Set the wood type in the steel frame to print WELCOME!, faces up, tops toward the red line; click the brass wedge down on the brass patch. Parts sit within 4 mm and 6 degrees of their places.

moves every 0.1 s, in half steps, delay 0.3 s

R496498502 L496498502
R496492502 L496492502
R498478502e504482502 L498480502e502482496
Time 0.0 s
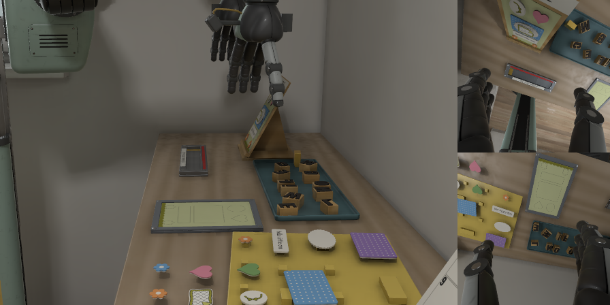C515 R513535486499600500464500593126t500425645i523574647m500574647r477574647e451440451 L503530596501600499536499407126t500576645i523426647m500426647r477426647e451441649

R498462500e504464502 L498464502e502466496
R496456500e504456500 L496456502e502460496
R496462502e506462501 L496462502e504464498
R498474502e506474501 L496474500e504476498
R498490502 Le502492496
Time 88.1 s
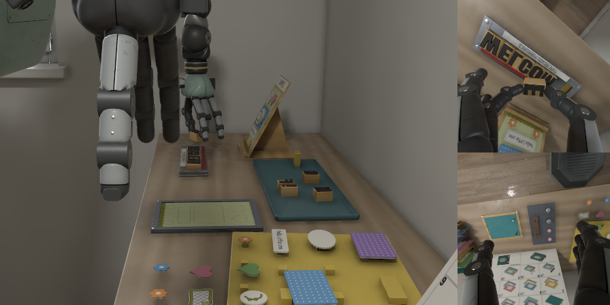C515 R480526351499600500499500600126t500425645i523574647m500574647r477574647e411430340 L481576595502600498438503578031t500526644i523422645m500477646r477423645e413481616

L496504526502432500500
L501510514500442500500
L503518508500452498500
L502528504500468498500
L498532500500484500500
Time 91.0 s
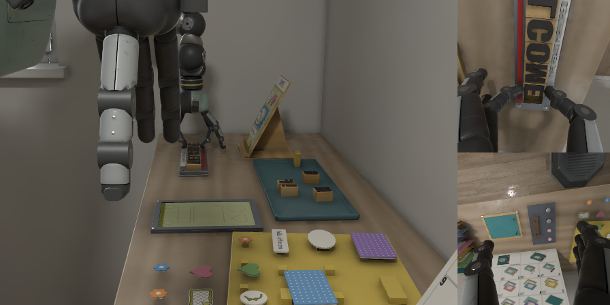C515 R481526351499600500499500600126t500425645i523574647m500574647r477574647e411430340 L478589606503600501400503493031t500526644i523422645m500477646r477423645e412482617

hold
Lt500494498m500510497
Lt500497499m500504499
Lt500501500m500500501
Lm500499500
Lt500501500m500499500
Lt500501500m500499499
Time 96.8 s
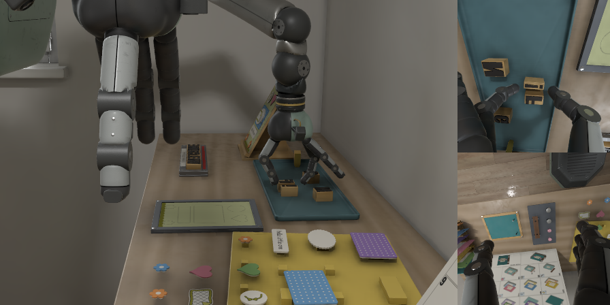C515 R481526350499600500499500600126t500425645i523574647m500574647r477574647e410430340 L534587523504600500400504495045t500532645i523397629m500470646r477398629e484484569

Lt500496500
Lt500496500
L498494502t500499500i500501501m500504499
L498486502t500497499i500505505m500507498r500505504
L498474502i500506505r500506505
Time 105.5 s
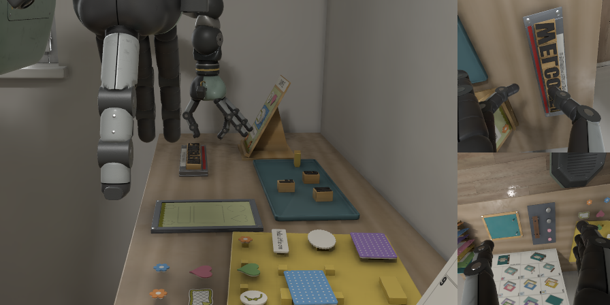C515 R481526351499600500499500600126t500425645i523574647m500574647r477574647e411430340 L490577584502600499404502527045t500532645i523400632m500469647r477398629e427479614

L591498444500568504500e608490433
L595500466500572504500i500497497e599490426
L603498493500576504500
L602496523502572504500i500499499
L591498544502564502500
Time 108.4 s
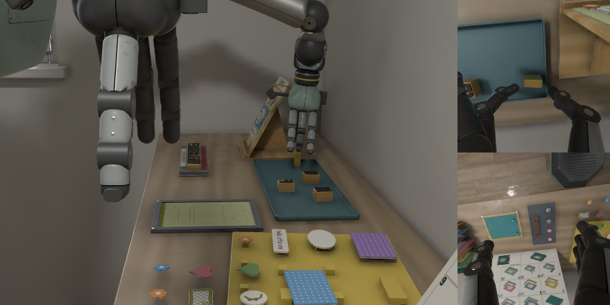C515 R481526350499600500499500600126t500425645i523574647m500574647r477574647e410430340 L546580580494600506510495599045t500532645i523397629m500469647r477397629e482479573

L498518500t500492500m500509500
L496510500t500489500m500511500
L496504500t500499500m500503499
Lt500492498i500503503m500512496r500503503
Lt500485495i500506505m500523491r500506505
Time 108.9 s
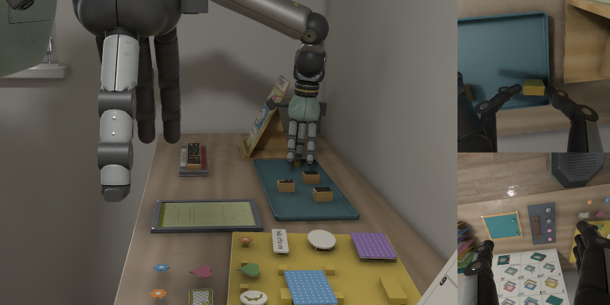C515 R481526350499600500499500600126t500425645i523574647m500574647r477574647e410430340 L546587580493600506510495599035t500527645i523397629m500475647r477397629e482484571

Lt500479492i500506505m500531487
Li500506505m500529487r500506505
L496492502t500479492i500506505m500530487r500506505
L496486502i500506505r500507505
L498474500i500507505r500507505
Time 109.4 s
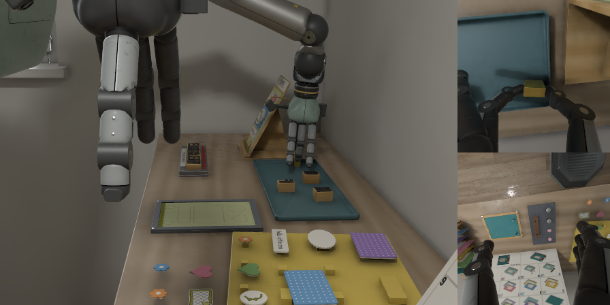C515 R481526350499600500499500600126t500425645i523574647m500574647r477574647e410430340 L546588580494600506510495599027t500524644i523403634m500479646r477403633e483484571

L498464500r500505504
L498460500r500506504e502474500
L496464500i500502501r500503502e502474500
L496472502i500502501r500501500
L496482502
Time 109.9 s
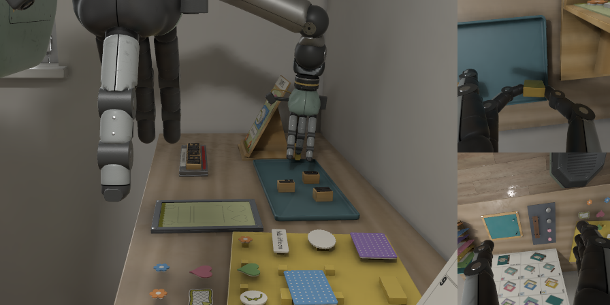C515 R481526351499600500499500600126t500425645i523574647m500574647r477574647e410430340 L546583580494600506510495599027t500523644i523410640m500479646r477410639e482481572

Li500503502r500496497
L498496500
hold
hold
L493488493500504500500t500478491m500533484
L485480483500512500500t500477490i500499499m500535483
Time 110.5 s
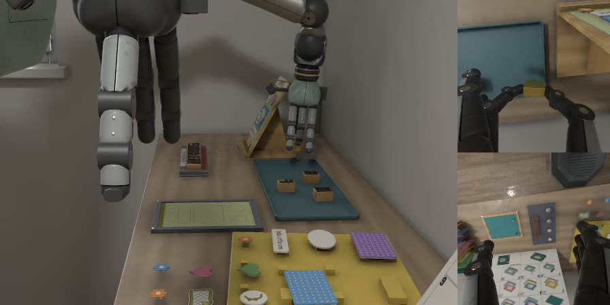C515 R481526351499600500499500600126t500425645i523574647m500574647r477574647e410430340 L546577580494600506510495599027t500523644i523415642m500479646r477417643e481477573

L471478465500526500500t500476490
L454482454500542500500
L427488460500560500500i500502501
L404494474498572500500
L393496505498572502500
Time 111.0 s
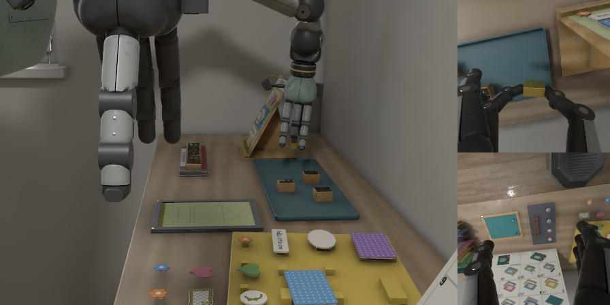C515 R481526351499600500499500600126t500425645i523574647m500574647r477574647e410430340 L542574574494600507524495597026t500523644i523415642m500479646r477417643e479473577

L393498531498566502500i500503501
L401498550498556502500e411504575
L404500562498550502500e401520574
L414498569498544500500i500503501e394530567
L419498573500540500500
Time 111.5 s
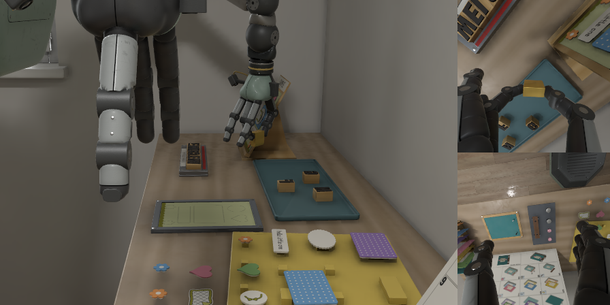C515 R480526350499600500499500600126t500425645i523574647m500574647r477574647e410430340 L517573574500600509576495565026t500523644i523418644m500479646r477417643e462467595

L421498579500536502500
L423500582500534502500
L429504578500530500500
L435508573500528500500
L446510564500522500500
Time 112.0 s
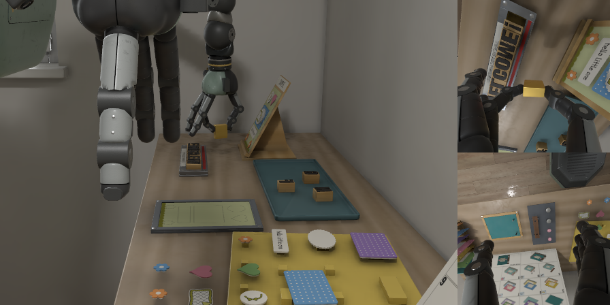C515 R481526351499600500499500600126t500425645i523574647m500574647r477574647e410430340 L495573594503600508595495532026t500523644i523421644m500479646r477417643e433474612

L455512554500518500500
L466516541502514500500e464510503
L478516526502508500500e482502502
L487514515500504500500e494498501
L491512507
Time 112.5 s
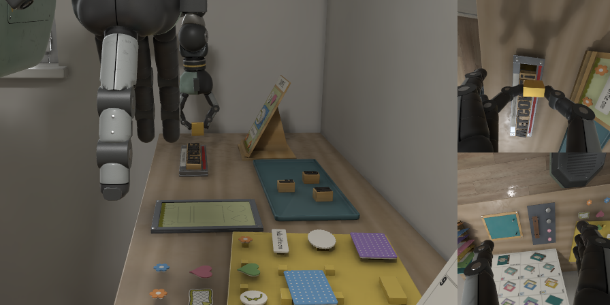C515 R480526351499600500499500600126t500425645i523574647m500574647r477574647e411430340 L480577611505600507599495511026t500523644i523421645m500479646r477417643e409483617

L498508502
L498504500502500500500
L498500498
hold
hold
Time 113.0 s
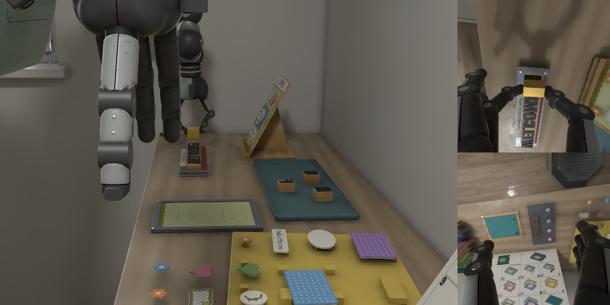C515 R481526351499600500499500600126t500425645i523574647m500574647r477574647e411430340 L477581615505600507600495508026t500523644i523421645m500479646r477417643e406483617

hold
hold
hold
L500496498
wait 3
L498500500
L498502500
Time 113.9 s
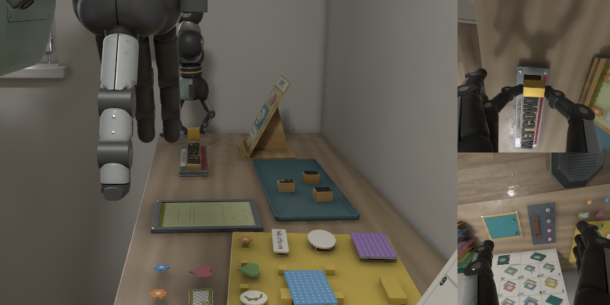C515 R481526351499600500499500600126t500425645i523574647m500574647r477574647e411430340 L478581614504600508600495508026t500523644i523421645m500479646r477417643e407483617

L498506498
L498508498
L498508500
L498508500
L498508500
L498508500
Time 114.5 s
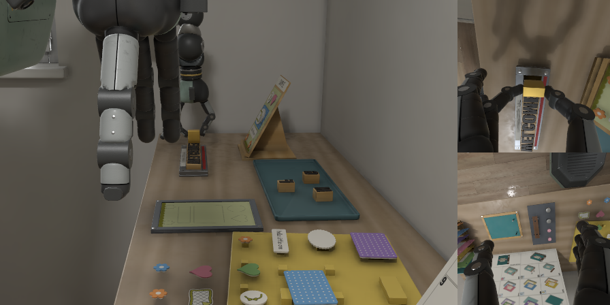C515 R481526351499600500499500600126t500425645i523574647m500574647r477574647e411430340 L478583614504600508600495508026t500523644i523421645m500479646r477417643e408483617

L498508500
L498508498
L498508498
L496508500
L496508500
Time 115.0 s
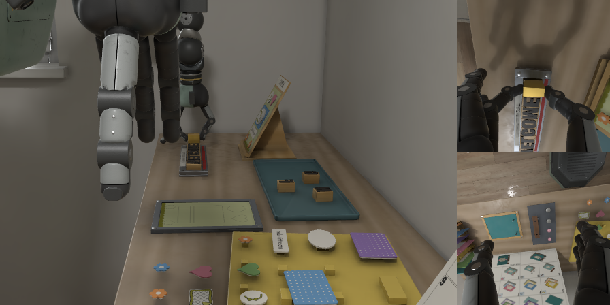C515 R481526351499600500499500600126t500425645i523574647m500574647r477574647e411430340 L478586615504600508600495508026t500523644i523421645m500479646r477417643e409483617

L498506498
L498506498
L498510500
L498512500
L498512500
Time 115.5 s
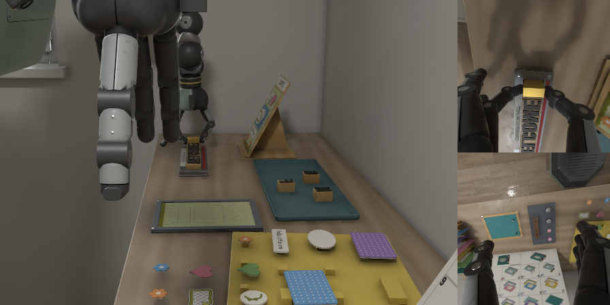C515 R480526351499600500499500600126t500425645i523574647m500574647r477574647e411430340 L478588614504600508600495508026t500523644i523421645m500479646r477417643e409483617

L498514500
L498516500498500500500
hold
L498498500500500500500
hold
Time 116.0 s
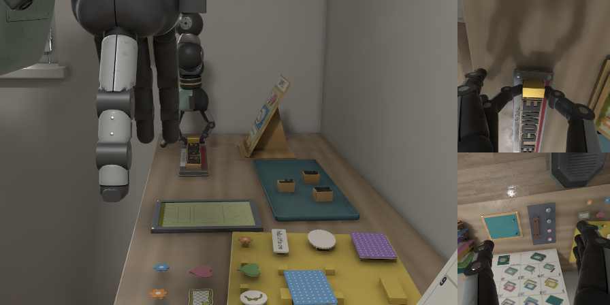C515 R480526350499600500499500600126t500425645i523574647m500574647r477574647e411430340 L478588614505600508600495508026t500522644i523421645m500478646r477417643e410482617

hold
hold
hold
hold
L498498498
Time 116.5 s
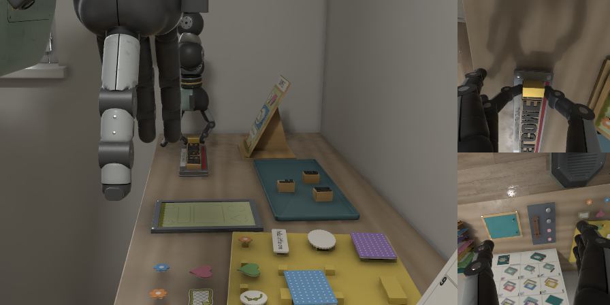C515 R481526351499600500499500600126t500425645i523574647m500574647r477574647e411430340 L478588615504600508600495508026t500522644i523421645m500478646r477417643e410483617

L498496498
L498494498
L498490498
hold
hold
L498496498
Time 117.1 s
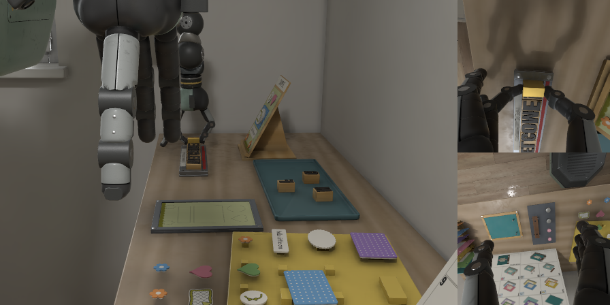C515 R481526351499600500499500600126t500425645i523574647m500574647r477574647e411430340 L478588615504600508600495508026t500523644i523421645m500478646r477417643e410483617

hold
L498496498500500500500
hold
hold
hold
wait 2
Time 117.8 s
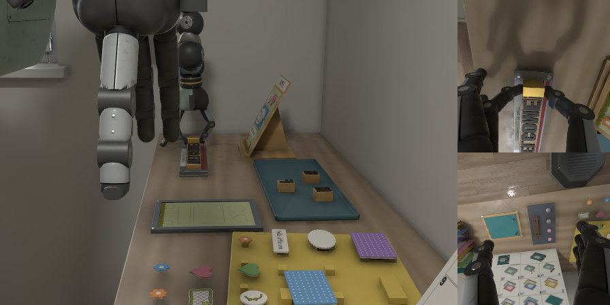C515 R481526351499600500499500600126t500425645i523574647m500574647r477574647e411430340 L478588615504600508600496508026t500523644i523421645m500478646r477417643e410482617

Lt500478491i500501501m500534484r500495497
L498498498t500489496m500518494r500497499
Lt500501500i500500499m500501500r500501500
Li500500499m500499500r500502501
hold
Lt500500499i500499500r500499500
L498498500t500501500i500496499m500499500r500498499
Lt500505500i500495498m500496500r500498499
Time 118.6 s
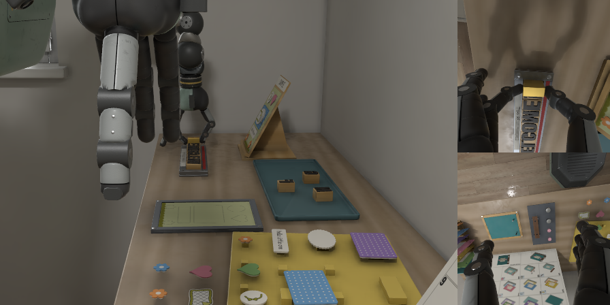C515 R480526351499600500499500600126t500425645i523574647m500574647r477574647e411430340 L478588615504600508600495508030t500525644i523422645m500477646r477417643e410482617

Lt500505500m500495500r500498499
Lt500504500i500496498m500496500r500496497
Li500489493m500498500r500493495
L498494500t500501501i500487492r500488492
L498484500t500501501i500487492m500499500r500489492
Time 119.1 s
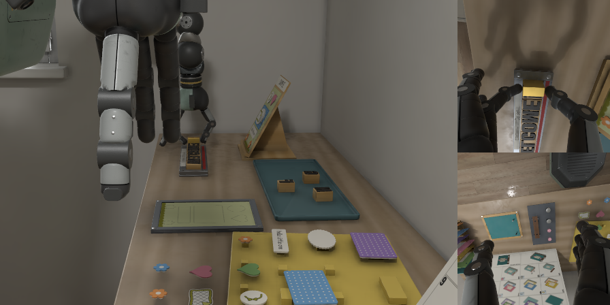C515 R481526351499600500499500600126t500425645i523574647m500574647r477574647e411430340 L478588615504600508600495508037t500528644i523418643m500473646r477415642e410482617

L498472498t500502501i500491493
L498464498t500501500i500493494r500490492
L498454496t500503500m500498500
L501442492t500501500i500496497m500499500
L499442486t500504500m500496500r500496496
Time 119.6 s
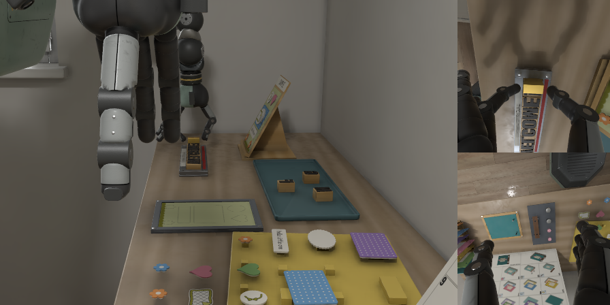C515 R481526351499600500499500600126t500425645i523574647m500574647r477574647e411430340 L478585614504600508600495508042t500530645i523402633m500471646r477407637e408482617

L499450484
L500458482
L500460480t500501500m500499500
Re502500500 L499464484t500502500m500498500r500498498e504488500
L499472486e504482502
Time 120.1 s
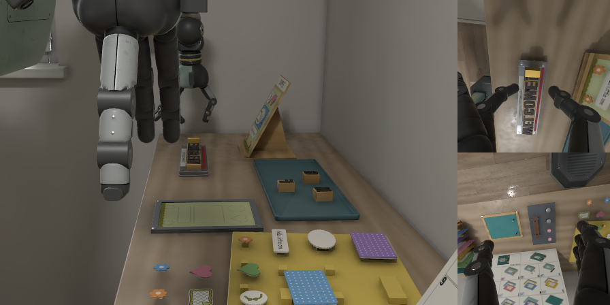C515 R480526351499600500499500600126t500425645i523574647m500574647r477574647e411430340 L478571612505600508600495508048t500533645i523397629m500468646r477400631e405482617

Re504498500 L497482486e506480501
Re502500502 L501482486r500497498e506480501
L497482486e504482500
Re502496502 L499476486t500501500m500499500r500496496e506478501
L499476484r500497497e504480498
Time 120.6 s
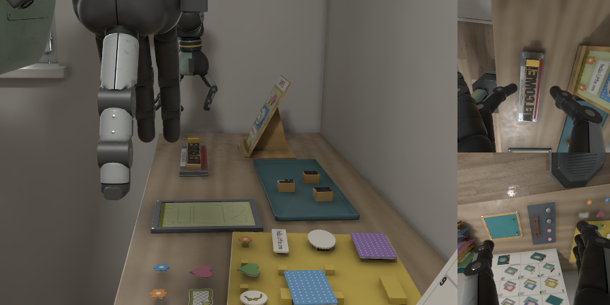C515 R481526351499600500499500600126t500425645i523574647m500574647r477574647e411429340 L478563608505600508600495508052t500535645i523397629m500466646r477402633e406479617

L499480484t500501500e504482498
L501482490e504486498
L499490494e504492498
hold
hold
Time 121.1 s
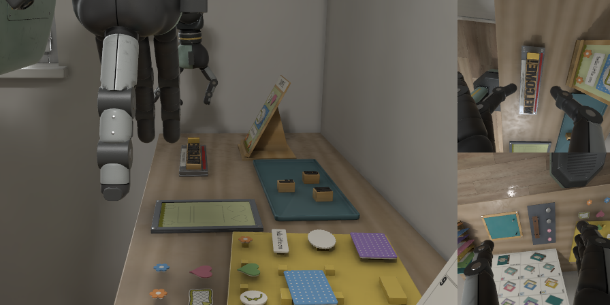C515 R481526351499600500499500600126t500425645i523574647m500574647r477574647e411429340 L478558604504600508600495508053t500536645i523397629m500465646r477398630e407474617

hold
hold
hold
hold
hold
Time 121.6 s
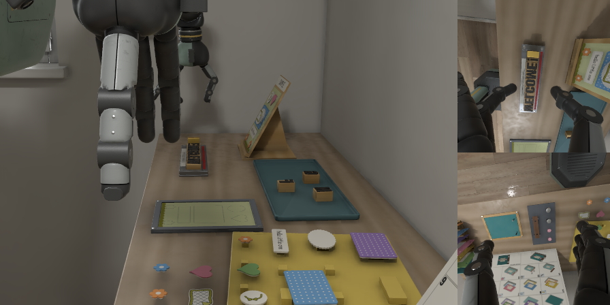C515 R481526351499600500499500600126t500425645i523574647m500574647r477574647e411429340 L478557603504600507600495508054t500536645i523397629m500465646r477398629e407473617

hold
hold
hold
hold
hold
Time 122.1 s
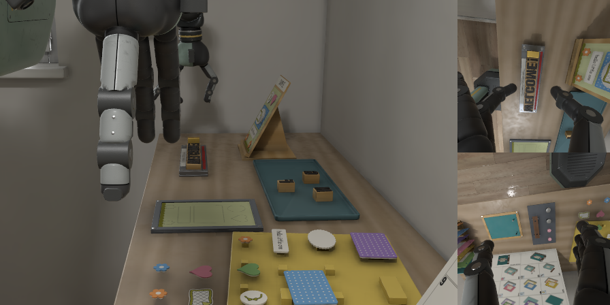C515 R481526351499600500499500600126t500425645i523574647m500574647r477574647e411429340 L478557603504600507600495508054t500536645i523397629m500465646r477398629e407473617

done
